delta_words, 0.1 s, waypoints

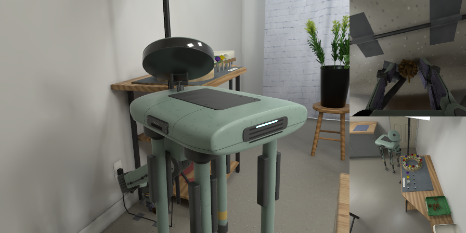R -192 1103 1654, 17 97 19, -75 0 66, 56. Base. Camera 1130, -2 28 96, 100 6 0

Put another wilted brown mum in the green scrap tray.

R up 1 tipaway 0 close 27 B500499500
